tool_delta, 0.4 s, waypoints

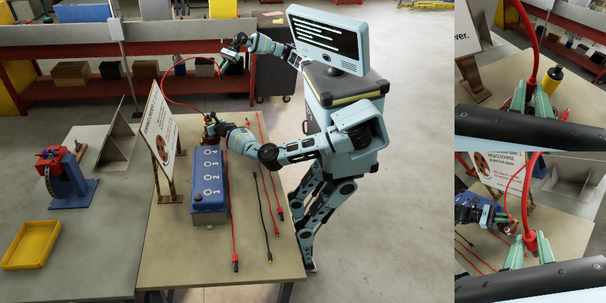R -50 698 1558, -55 64 -53, -69 0 72, 22. L -124 914 1322, -56 38 74, 80 1 60, 15. Base. Camera 1083, -1 64 77, 100 1 0

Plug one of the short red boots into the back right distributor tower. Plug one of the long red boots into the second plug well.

R500501500500500500479 L491499503500497500485 B499500500
